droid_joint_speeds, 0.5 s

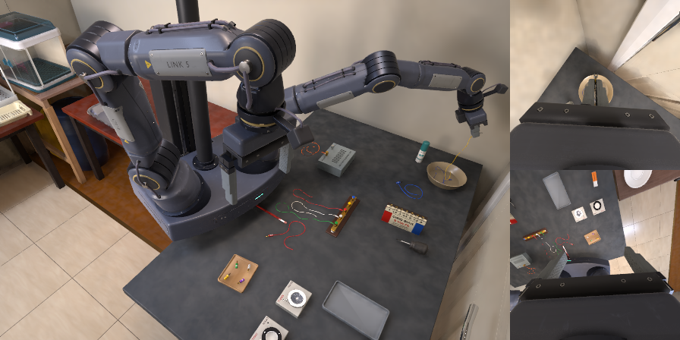R joints -37 15 -12 70 -15 103 22, 415 -149 486, 0 0 -100, 0 -100 0, 110. L joints 28 51 -54 45 37 50 -21, 503 752 223, 31 39 -87, 71 -70 -6, 2. Torso joints 585. Base. Camera 723 -421 882, -56 48 -67, 64 77 1

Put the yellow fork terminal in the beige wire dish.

[0.00, 0.00, 0.00, 0.00, 0.00, 0.00, 0.00, 0.00, 0.03, 0.25, 0.13, 0.17, 0.12, -0.39, -0.08, 1.00, 0.000, 0.000, 0.000, 0.000]
